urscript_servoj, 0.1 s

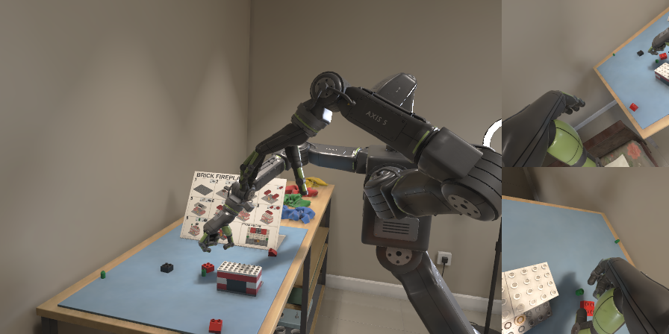R joints 94 15 -114 82 75 -40 40, 553 20 899, -5 -5 -100, 79 61 -7, 25, tips 16 19 107, 16 75 107, 6 44 75, -10 40 66, -21 39 60. L joints 59 118 -18 123 115 -81 21, 277 403 1228, 0 0 -100, -100 0 0, 96, tips 15 12 123, 21 -106 124, 4 -106 125, -13 -107 122, -28 -104 102. Torso joints 437. Base. Camera 98 1179 1410, 28 -94 -18, -96 -29 3
servoj([1.6411, 0.2659, -1.9876, 1.4271, 1.3028, -0.7006, 0.7003]) # right
rq_move(187) # right
set_thumb([0.016, 0.019, 0.107]) # right
set_index([0.016, 0.075, 0.107]) # right
set_middle([0.006, 0.044, 0.075]) # right
set_ring([-0.010, 0.040, 0.066]) # right
set_little([-0.021, 0.039, 0.060]) # right
servoj([1.0260, 2.0670, -0.3222, 2.1389, 2.0124, -1.4106, 0.3587]) # left
rq_move(0) # left
set_thumb([0.015, 0.012, 0.123]) # left
set_index([0.021, -0.106, 0.124]) # left
set_middle([0.004, -0.106, 0.125]) # left
set_ring([-0.013, -0.107, 0.122]) # left
set_little([-0.028, -0.104, 0.102]) # left
set_torso([0.437])
set_base([0.000, 0.000, 0.0000])

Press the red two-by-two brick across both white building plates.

servoj([1.6489, 0.2559, -2.0024, 1.4277, 1.2076, -0.7530, 0.9276]) # right
rq_move(188) # right
set_little([-0.021, 0.040, 0.059]) # right
servoj([1.0183, 2.0651, -0.3099, 2.1330, 2.0157, -1.4160, 0.3588]) # left
set_torso([0.435])
set_base([0.000, 0.000, -0.0002])
